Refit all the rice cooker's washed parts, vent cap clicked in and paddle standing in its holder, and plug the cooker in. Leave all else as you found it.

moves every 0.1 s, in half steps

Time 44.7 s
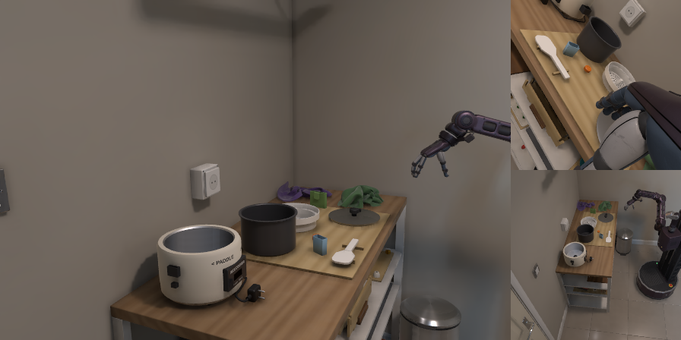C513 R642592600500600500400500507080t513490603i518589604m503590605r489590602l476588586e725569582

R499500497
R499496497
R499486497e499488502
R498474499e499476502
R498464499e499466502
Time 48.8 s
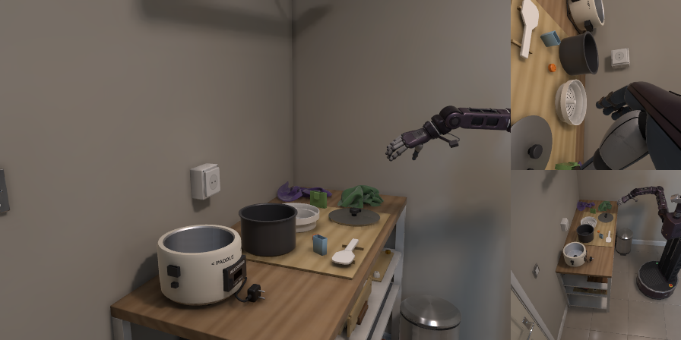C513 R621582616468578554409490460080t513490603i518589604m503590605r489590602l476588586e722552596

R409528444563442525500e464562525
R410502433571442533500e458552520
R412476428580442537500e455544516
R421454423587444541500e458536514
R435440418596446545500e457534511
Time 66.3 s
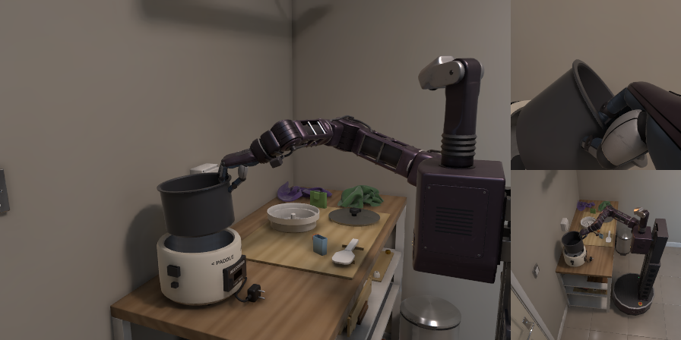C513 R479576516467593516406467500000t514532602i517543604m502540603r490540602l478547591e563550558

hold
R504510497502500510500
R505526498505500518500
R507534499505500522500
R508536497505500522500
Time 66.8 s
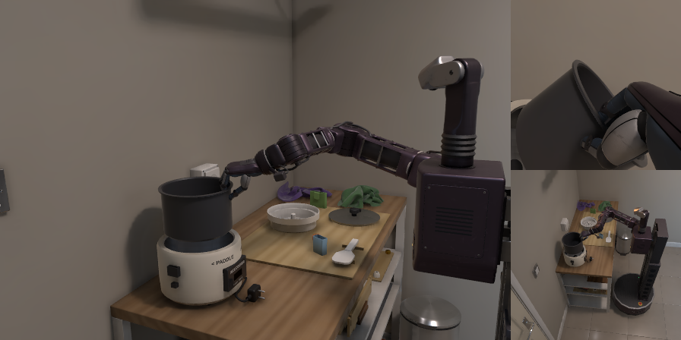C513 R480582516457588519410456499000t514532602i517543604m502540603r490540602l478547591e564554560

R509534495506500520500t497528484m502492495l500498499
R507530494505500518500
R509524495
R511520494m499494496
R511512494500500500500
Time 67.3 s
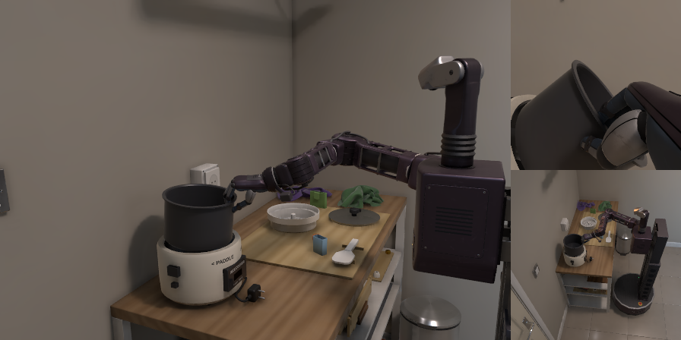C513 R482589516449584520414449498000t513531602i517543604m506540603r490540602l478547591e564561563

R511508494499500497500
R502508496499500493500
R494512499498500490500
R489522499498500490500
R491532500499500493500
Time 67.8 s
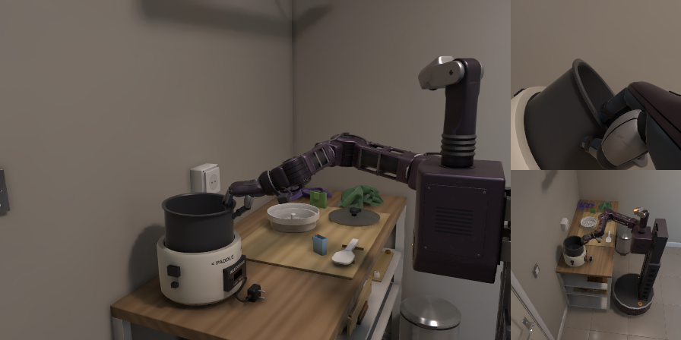C513 R481595516457588518410456499000t513531602i517543604m506541603r490540602l478547591e563562562

R494544499500500496500
R496552498499500497500
R499546497
R501534498
R502526496
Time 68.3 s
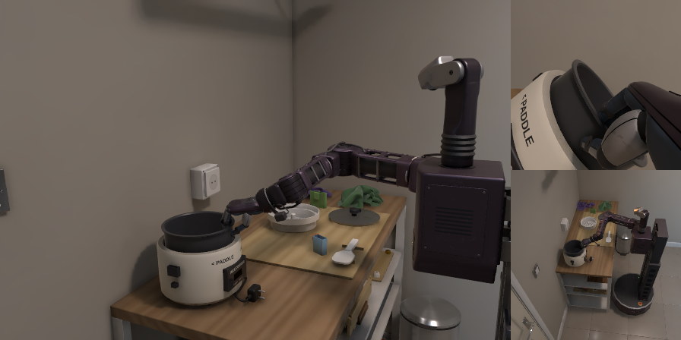C513 R480607516459590518409459499000t513531602i517543604m506541603r490540602l478547591e562569561

R502522496
R502512496
hold
Rt498527486m498493496r501492495l501498499
hold
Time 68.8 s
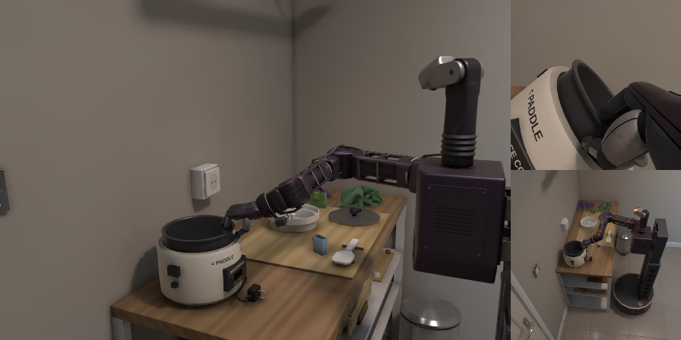C513 R480609516459590517409459499000t513532602i517543604m503541603r488540602l478547591e562571561

R501502498500500500500t498521491i499486493m500494497r502494496
Rt499508498i500495498m502498499r502498499l501500500
Rt500499500i500501500m503501500r501501500l500502500
Rt500497500i500502500m501503500r500503500l500503500
Rt500495500i500503500m501504500r500504500l500504500
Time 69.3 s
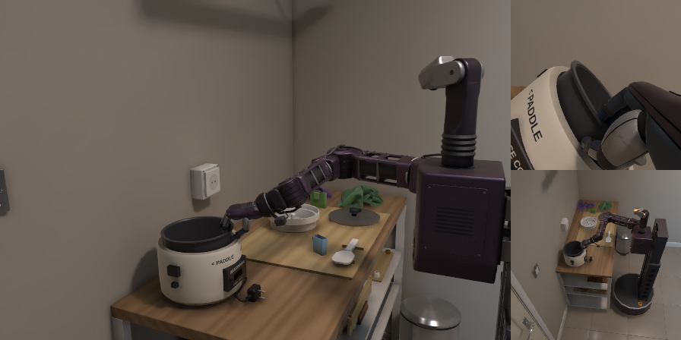C513 R479609516460590517409459499001t513531602i517547605m505544604r489544602l478550591e562571561

Rt499482502i500516500m502520500r500520500l499513501
Rt499478503i500518500m500519501r500520500l500512501
Rt499475503i500512500m499513501r501513500l500510500
Rt500474502i500503500m498504500r501505500
Rt500472502r500501500
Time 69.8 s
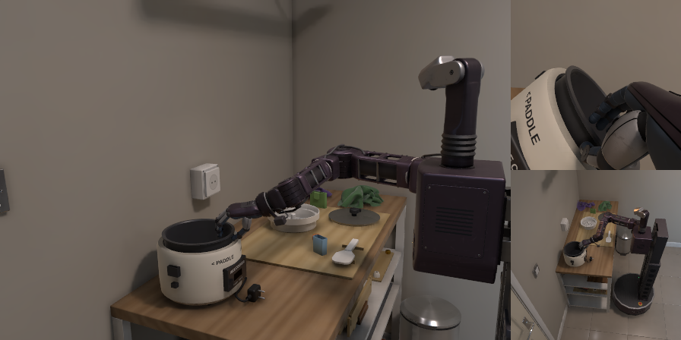C513 R479608516459589517409458499025t512525602i518563605m504562605r490563602l477564592e562571561

Rt501471501m499500500
Rt501472501
Rt502473500
Rt502473500
R502516501
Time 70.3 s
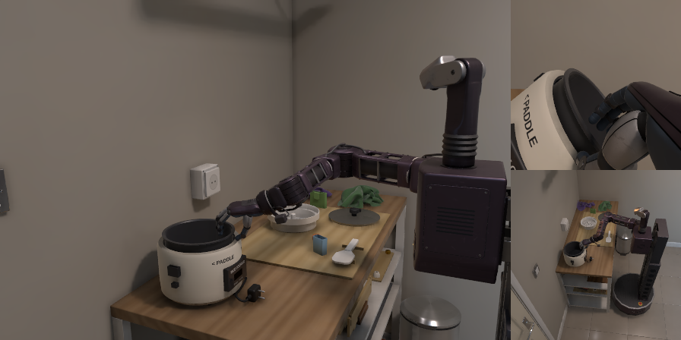C513 R480607516458589517409458499034t511516603i518562605m504562605r489563602l477564592e562570561

Rt503474499
R502516501
R507504499t504476499
R511492494
R512468493t500507500
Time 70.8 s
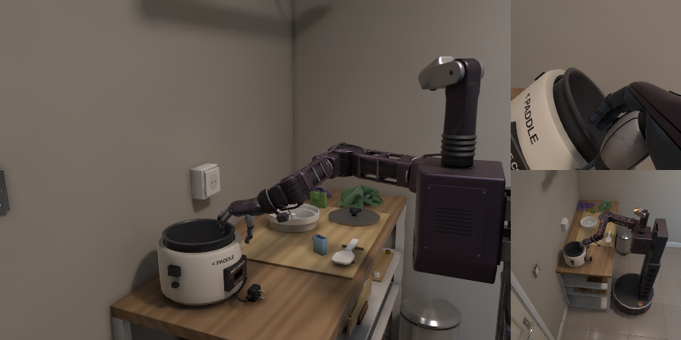C513 R481606516459590517409459499056t515494603i518562605m504562605r489563602l477564592e562569562

R516456490t498519501
R516458490t498519501
R511468490t499511500
R505484494
hold
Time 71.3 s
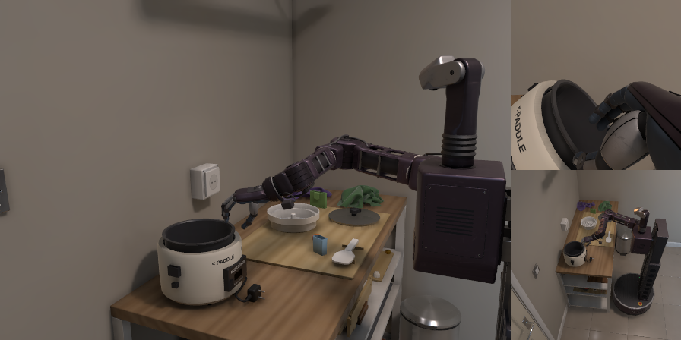C513 R484598514459590517409459499034t513515604i518562605m504562605r489563602l477564592e563564562

R502498496
hold
Ri500501500
Rt500498501i500504501m500502500r500499500
Rt500490501i501513502m500509501r501488495l501495499
Rt500481500i502519500m501518501r501475480l503480492
Rt500478498i502519498m501522500r502474464l505469475
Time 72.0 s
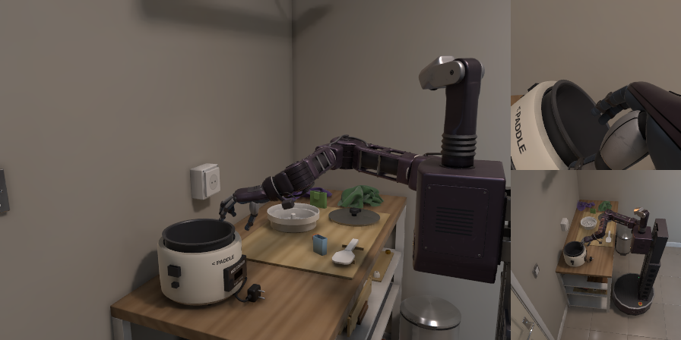C513 R484598514459590517409459499063t513502605i519579606m504576606r490542588l479549587e563564562

Rt500484498i501514498m501518499r502486463l504476464
Rm501510499r501496476l502490472
Rl500500485
Rr500500496
R501498498t500503501i500496501m500497500l500501497
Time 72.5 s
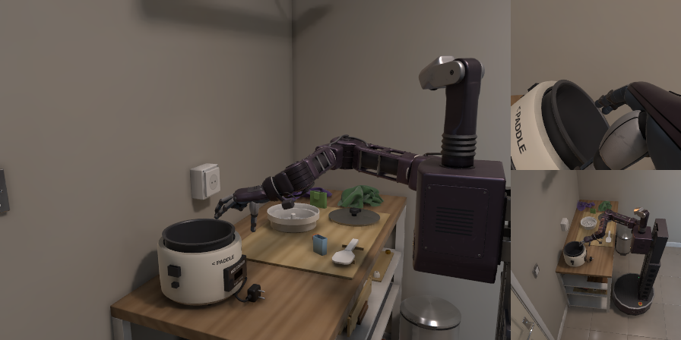C513 R484598514459590517409459499080t513490603i520589604m505590605r492534556l482532552e563564562

R507500514500504500500t500511501i500485501m500488500
R515502538496510498500t500511501
R524504562495516497500t500512500i500489500m500489500
R531506581494522495500t500510500i500490500m500488500
R535508590492524494500t500511500i500495500m500488500
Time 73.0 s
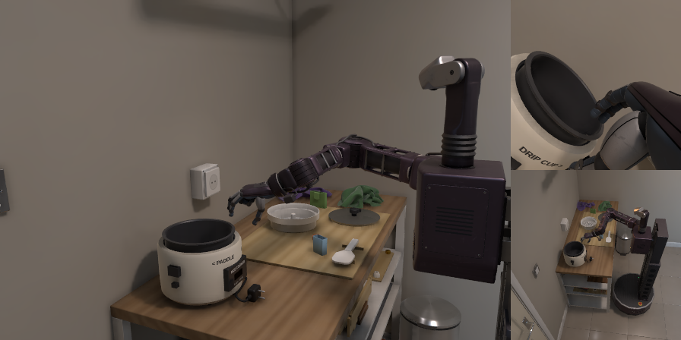C513 R490599530464592518409462513050t513507605i520569606m505571606r492534555l482533551e571565568

R535510594492526494500t500505500i500495500m500495500
R535514594492528494500t500504500m500497500
R536516592492530494500t500506499i500496500m500496499l500500499
R536518592491532496500t500501500i500499500m500498500
R536520592489532495500t500501500
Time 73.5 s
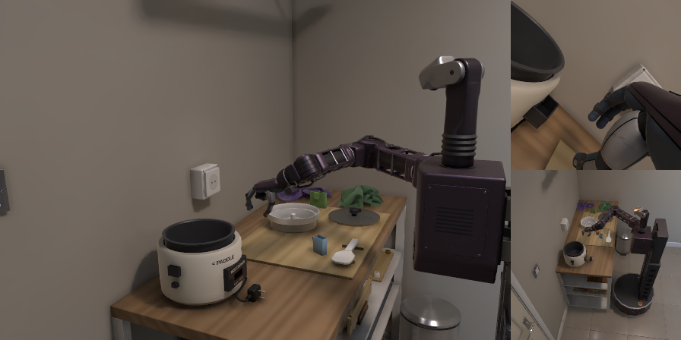C513 R500604556474595518415468541039t513514604i519565605m505565605r492534555l482533550e585567577

R535520594490530493500t500499500m500501500
R534520593490530493500l501500500
R535522594490532493500e541502512
R536522592492532494500e533500509
R536522592492532494500
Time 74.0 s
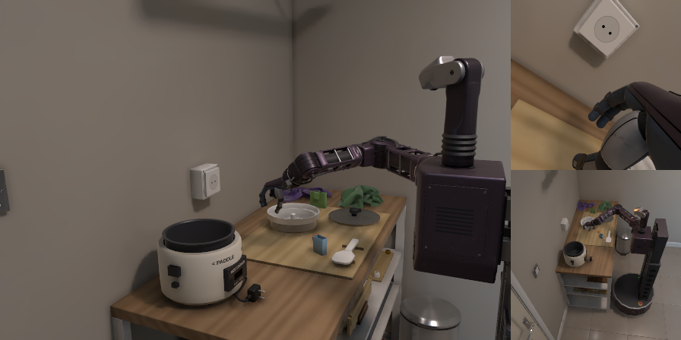C513 R509610582484598515429478567040t513513604i520566605m505566605r492534555l482533550e597569581

R536522592490532493500
R535524594490530493500
R535524594492530494500
R534522591492530494500
R536522592491530496500
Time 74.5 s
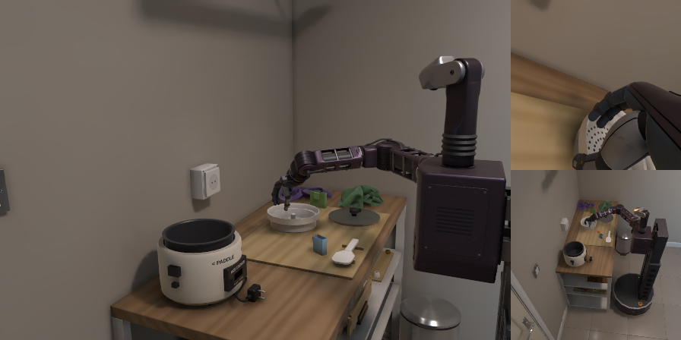C513 R519617608494599508450490586040t513513604i520566605m505566605r492534555l482533550e602571582

R536524592491528496500
R536522592492528494500
R533520589494526495500
R531520585495522496500
R527516570495518496500
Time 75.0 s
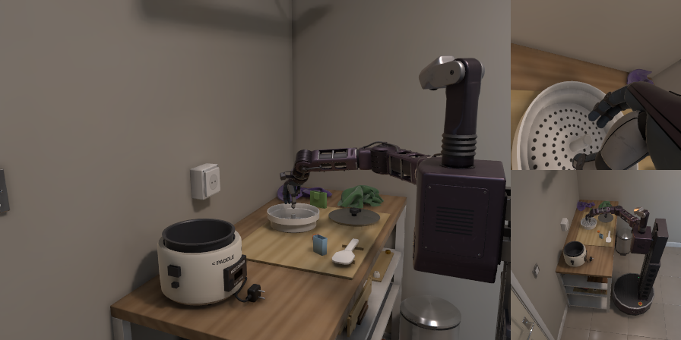C513 R529623632500600501471499596040t513513604i520566605m505566605r492534555l482533550e599574582

R522512552496514498500
R511506527500508500500
R505500509
hold
hold
hold
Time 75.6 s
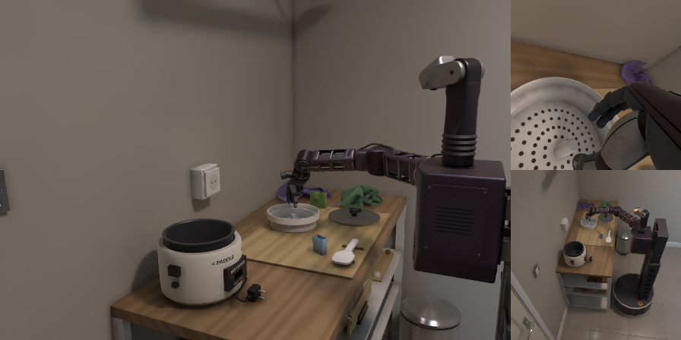C513 R531625638500600500476500597040t513513604i520566605m505566605r492534555l482533550e596575581

hold
R499518497
R498538499
R498548499
R499546497
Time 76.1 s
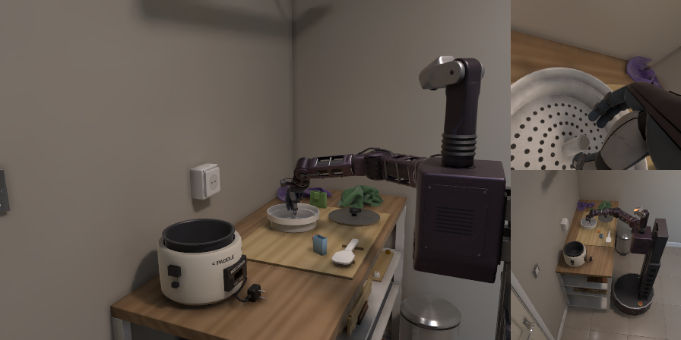C513 R530633638500600500476500597040t513513604i520566605m505566605r492534555l482533550e594578580

R502542496
R502536496500502500500
R501522498
hold
hold
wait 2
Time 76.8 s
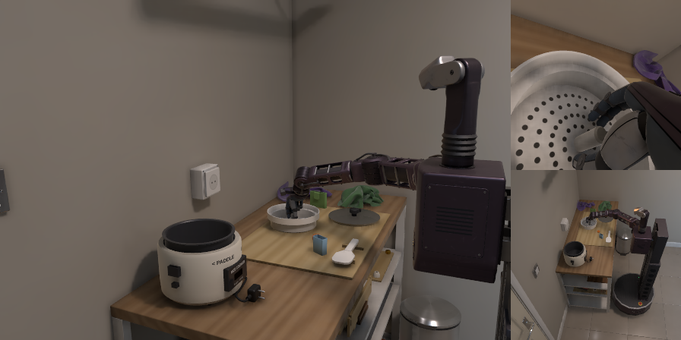C513 R530639638500600500477500597040t513513604i520566605m505566605r492534555l482533550e592581579

Rt500505500i500495500m500495500
hold
Rt500505500i500495500m500495500
Rt500504500i500494500m500495500
Rt500504500i500495500m500495500
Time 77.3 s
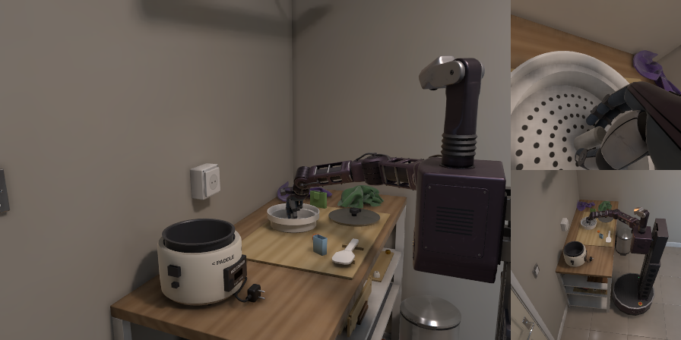C513 R530639638500600500477500597026t513519604i520558606m505558605r492534555l482533550e592581579

Rt500504500i500494500m500495500
Rt500504500i500494500m500495500
Rt500504500i500494500m500495500
Rt500504500i500494500m500495500
Rt500504500i500494500m500495500
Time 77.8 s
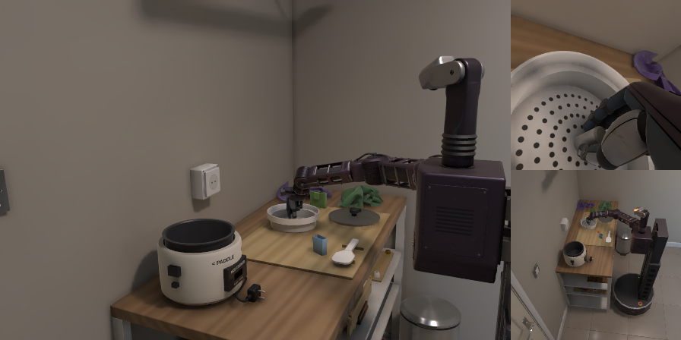C513 R530639638500600500477500597013t513524605i520549606m505551606r492534555l482533550e592581579

Rt499500500i500494500m500499500
Rt500505499i500497499m500498499
Rt501514496i499494497m500494497r500500498l500500499
Rt502518494i498494496m500493496l500500498
Rr500500497
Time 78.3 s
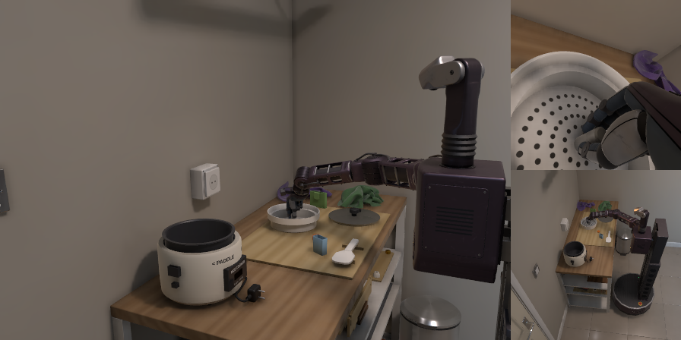C513 R530640638500600500477500597010t513526604i520547605m505550605r492534554l482533548e592581579

Rt501516495i498493498m499491497l501500498
R500492496i499492498r500500498l501500498
R500474496500498500500r500500498
R496454489m500491496r500500498l500500498
R486444469500496500500
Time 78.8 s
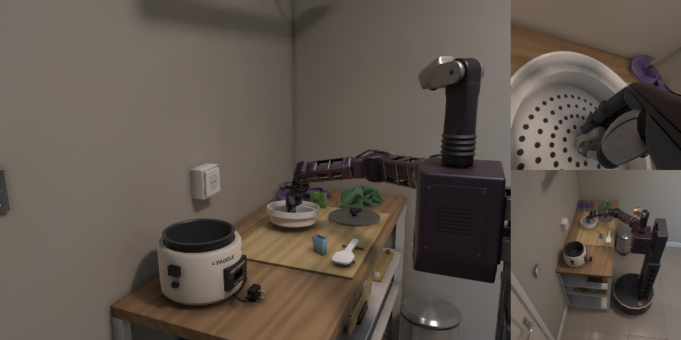C513 R529633637500600500476500597008t513527604i520545605m505551606r492534551l483533545e593579580

R471442449500492500500t501516494m500489494r500500498l500500498
R458444429500486500500t502518494i498493497m500488494r500500498
R451446417500484500500t502520492i498492496r500501498l500501499
R450448414500484500500t502521491i498491496m499487493l500501499e487472499
R450450414500482500500e478472494
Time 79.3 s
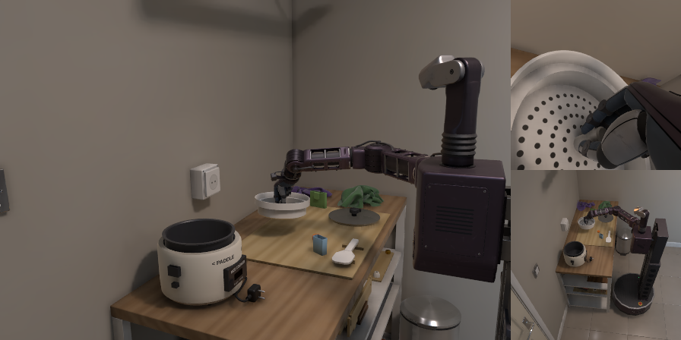C513 R517619617500600500463500593007t513528604i521544605m505551606r492534548l482534543e593572580

R448450414498482499500t502521492i497492497r499501499l500501499e476470491
R449450412498480499500e468456487
R447450411500480500500e466442482
R449454412500480500500e462446478
R447452411500480500500e460446472
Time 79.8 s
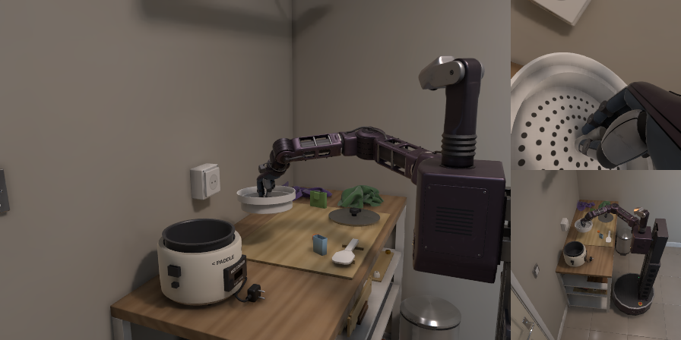C513 R503607594501600500447500585006t514528604i519545605m504551606r491535547l482535543e585560576

R447456411500480500500e463458471
R447458411500480500500t500519492m501486492r500501499e458462467
R449460412500478500500e457464464
R447460411500478500500e456470462
R447464411499480502500e451480459
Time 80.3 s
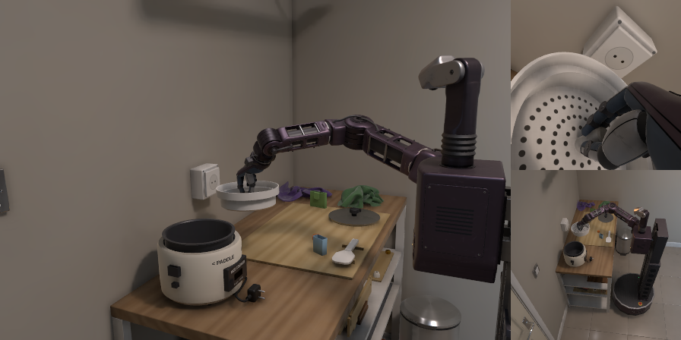C513 R490598573501600501433500574007t511528604i519543605m507552606r491536547l482535543e573550567

R444468407499480502500t503520492i499494497
R445470406500478500500
R445476406500478500500t505520492i499496498m497484492
R445480406500480500500
R444488407500480500500
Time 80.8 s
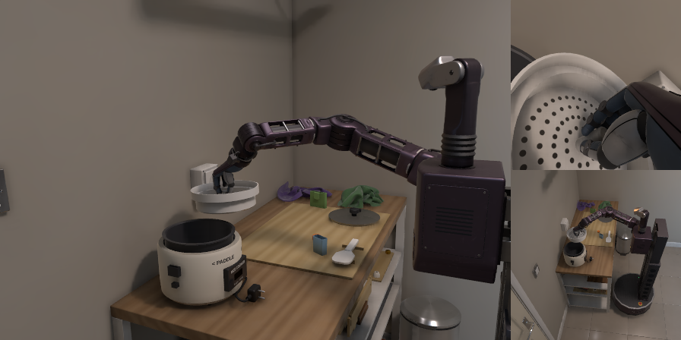C513 R473591546501600500419500558005t513529603i520544604m502551605r491536547l482535543e559547553

R445494406499480502500
R446502408499482502500t501519493i498493497m503485492
R449508412500484500500
R459510428502488501500t499518493m501486493
R471508449501490503500i499497499m497484492
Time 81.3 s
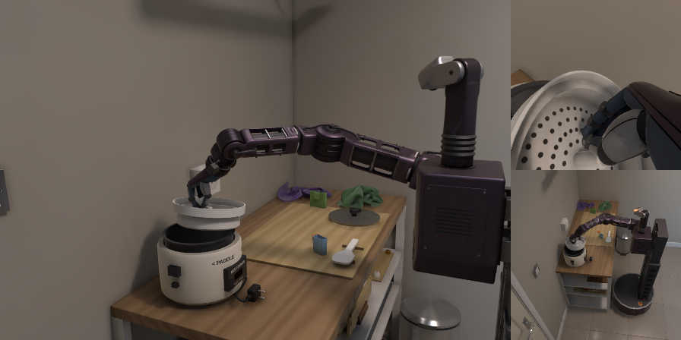C513 R460592524501600500411500545000t513536602i519542604m505541601r491536547l482535543e547551534

R486506473t501515494i498492497m498495499
hold
R501500498500500500500t499498503i501499501m500501504r500498509l501498507
Rt499499503
Rt499501501m501501502l500499506
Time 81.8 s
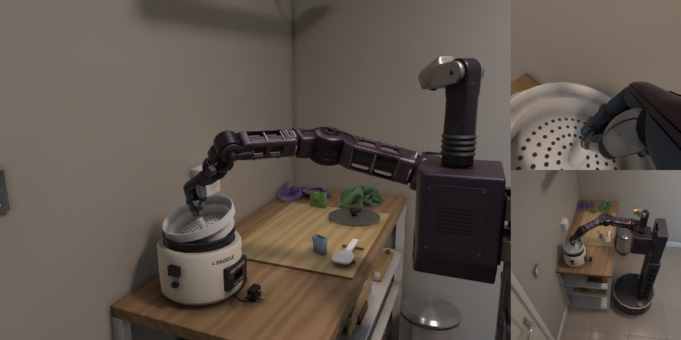C513 R458593522500600500410500544000t513534605i520543606m506541605r491534554l482533549e545553530

Rt500507497i499495498m500498499r500500502l500500502
Rt500505498i500497499m499499499r500500498l500500499
Rt500505498m499498499l500500498
Rt500503499i500499499m500501500
Rt499494501i500507501m501509502r500500501l501500500
Rt499483501i501518501m501520502l500500501
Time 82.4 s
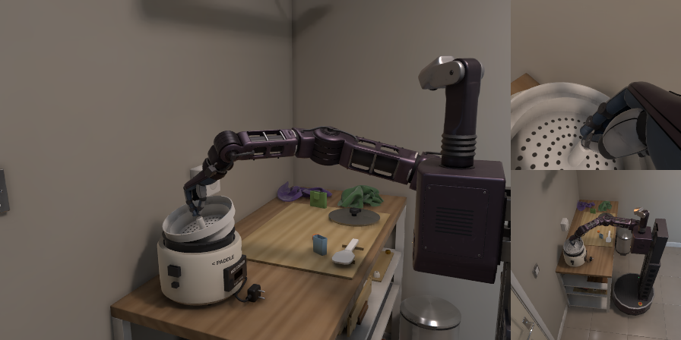C513 R458593522500600500410500544000t513534604i520544605m505543605r491534554l482533548e545553530

Rt499479500i500521500m500522500r500500502
Ri499516499l500500501
hold
hold
hold
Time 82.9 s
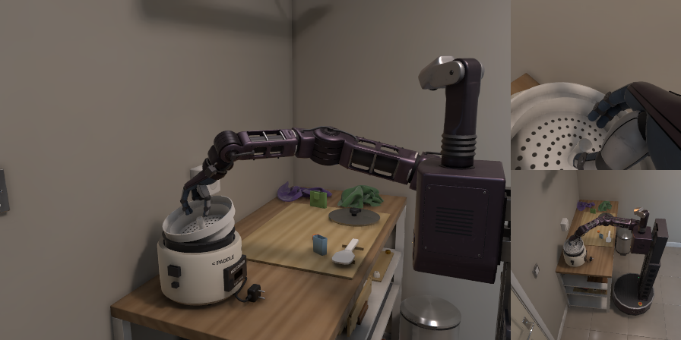C513 R458593522500600500410500544039t512514604i520566605m505565605r491534555l482533550e545553530

hold
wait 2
Re499508502
R501498498501500498500
R499500497505500494500
R499502497508500488500
